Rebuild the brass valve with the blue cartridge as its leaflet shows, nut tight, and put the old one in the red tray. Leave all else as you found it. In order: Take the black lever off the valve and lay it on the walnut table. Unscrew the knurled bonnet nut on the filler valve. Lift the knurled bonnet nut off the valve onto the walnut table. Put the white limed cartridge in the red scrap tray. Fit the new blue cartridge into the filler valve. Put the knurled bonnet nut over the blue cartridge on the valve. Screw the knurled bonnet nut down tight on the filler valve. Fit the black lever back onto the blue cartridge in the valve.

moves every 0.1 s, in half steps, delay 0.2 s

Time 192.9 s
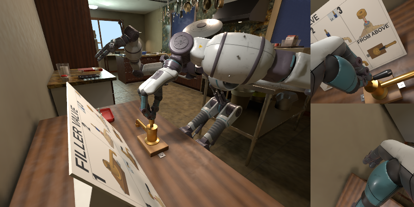C523 R418511487476537410419544540119t521486652i530630654m506630655e458559605 L495559366499600499580501560000t522445652i537442654m510438652e624525342

Lt504473487i493512494m499510495
Lt504472487i494513494
L498532497t504473487m499510495
L498516497t503483492i497507496m499504498
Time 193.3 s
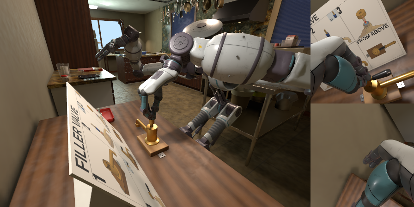C523 R418511487476537410419544540119t521486652i530630654m506630655e458560605 L495559367499600499580502560000t521444651i534438655m509438651e624525342

L496498498t501503499i499494500m500493502
L496494498t500518502i499484501m501484503
Lt500519502i501485501m500484503
Li499487500m500487502
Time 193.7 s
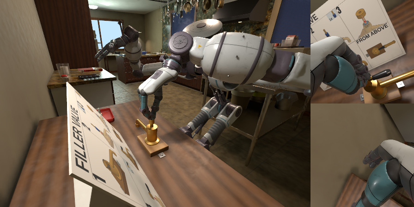C523 R417512486476537411420544540119t521486652i530630654m506630655e458560605 L495558367500600500580500560000t522445651i534436654m509435652e624525342

Lm500495501
L499510498
L496524498
L498530497e503502501
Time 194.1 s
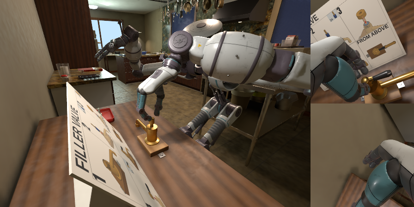C523 R418512487476537410420544540119t521486652i530630654m506630655e458559605 L495558367500600500580500560022t521463653i534421655m509420654e624525342

L500526500
hold
L501506502
hold
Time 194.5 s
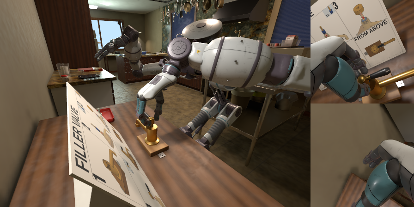C523 R417512486476537410420544540119t521486652i530630654m506630655e458559605 L495563366500600500580500560023t522463653i533420655m509420655e624525342

Lt500497500i500503500m500504500
Lt500496500i500505500m500505500
Lt500496500m500506500
Lt500496500i500505500m500506500
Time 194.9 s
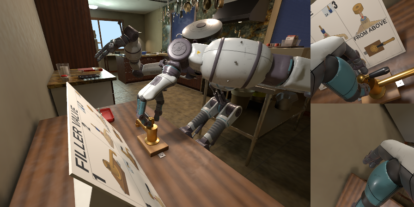C523 R417512486476537410420544540119t521486652i530630654m506630655e458559605 L495564366500600500580500560020t522462653i533421655m509422655e624526342

Lt500501500i500501500m500501499
Lt500494498i500503499m499504498
Lt501486496i499506498m499506497
L500500500t502481494i499508497m499509496
L500496500
L499492498t501488497i499506498m500507497
L499490498
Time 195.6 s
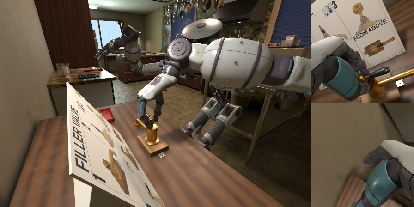C523 R418512486476537410420544540119t521486652i530630654m506630655e458559605 L495564366500600500580500560012t522459653i534426654m509425654e624526342

Lt501486496i498506498m500508497
Lt501483495i498507498m499508497
Lt501482494m499509497
hold
L500496500t501491497i499504499m500504498
L500498500t500501500i500500499m501500500
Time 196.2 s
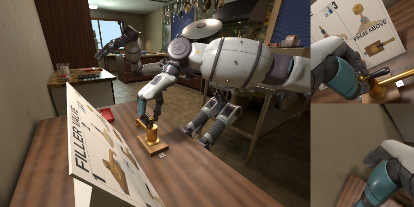C523 R417512486476537410420544540119t521486652i530630654m506630655e458559605 L495563366500600500580500560013t522459653i533427654m509426655e624526342

L500500500i500499500m500499500
Lt500501500i500499500
L500486500t500499500
L502460499t500499500
L509440492497500502500t500503500i500496500m500496499
L522436476491500508500t500507500i500492500m500492500
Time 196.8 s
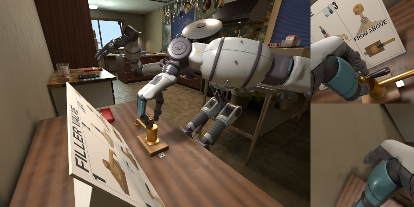C523 R417512486476537410420544540119t521486652i530630654m506630655e458559605 L495562366500600500580500560016t522462653i534425654m509425655e624525342

L541444456484500513500t500510500i500489500m500489500
L554452440478500517500t500511500i500488500m500488500
L563458432474500519500t500511500i500488500m500488500
L565460431474500519500t500512500i500488500m500489500
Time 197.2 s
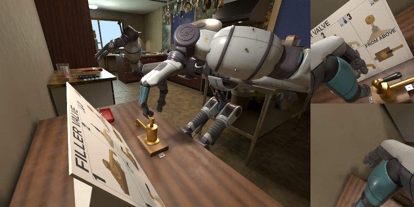C523 R417512487476537410420544540119t521486652i530630654m506630655e458559605 L498550361495600494580508560029t522467653i533418654m509418655e630525343

L563462432476500521500t500512500i500489500m500489500
L562464430474500522500t500510500i500490500m500490500
L550472445478502517500
L526486471
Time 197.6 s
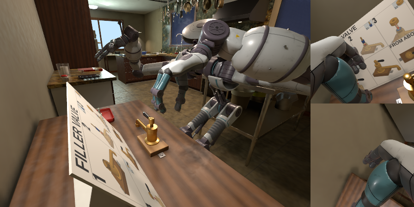C523 R418512486476537410420544540119t521486652i530630654m506630655e458559605 L511541347481595476577529557057t521481653i533403654m509403655e649531347

L504496492
L496500501t500501500
hold
hold
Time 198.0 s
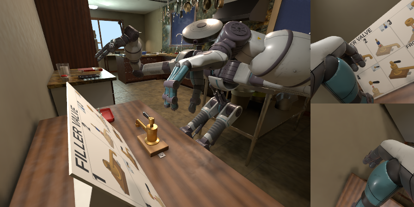C523 R418512486476537410420544540119t521486652i530630654m506630655e458559605 L517537339474591467575540552069t521487653i534397654m509397655e659535350

hold
hold
L500500500
hold
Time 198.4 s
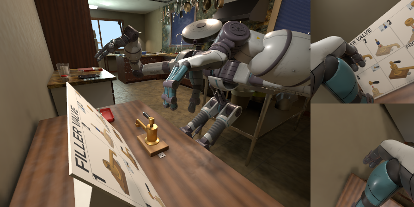C523 R418512486476537410420544540119t521486652i530630654m506630655e458559605 L517537339474591467575540552070t521487653i534397654m509397655e659535350

hold
hold
hold
hold
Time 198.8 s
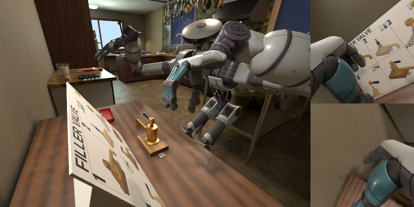C523 R417512486476537410420544540119t521486652i530630654m506630655e458559605 L517537339474591467575540552070t521487653i534397654m509397655e659535350

hold
hold
hold
hold
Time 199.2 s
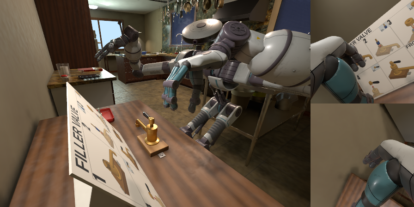C523 R417512486476537410420544540119t521486652i530630654m506630655e458559605 L517537339474591467575540552070t521487653i534397654m509397655e659535350

done
